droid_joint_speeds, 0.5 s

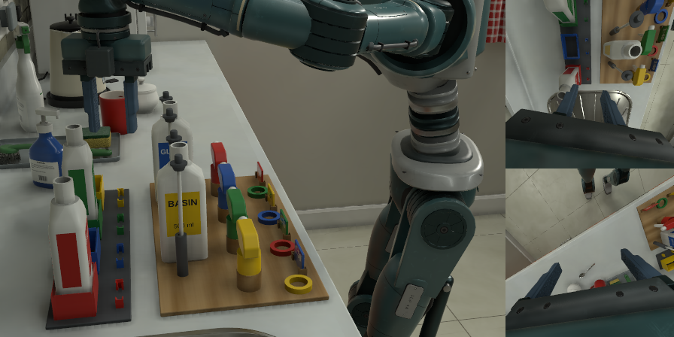R joints 121 50 -95 115 -64 98 -114, 371 -190 317, 0 0 -100, 0 100 0, 110. L joints 105 66 -92 72 -88 103 -80, 481 493 266, 0 0 -100, -100 -6 0, 42. Torso joints 491. Base. Camera 166 1354 569, 13 -91 -38, -99 -14 0

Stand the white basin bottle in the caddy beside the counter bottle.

[0.00, 0.00, 0.00, 0.00, 0.00, 0.00, 0.00, 0.00, -0.06, 0.27, 0.06, 0.82, 0.10, -0.04, 1.82, 0.62, 0.000, 0.000, 0.000, 0.000]
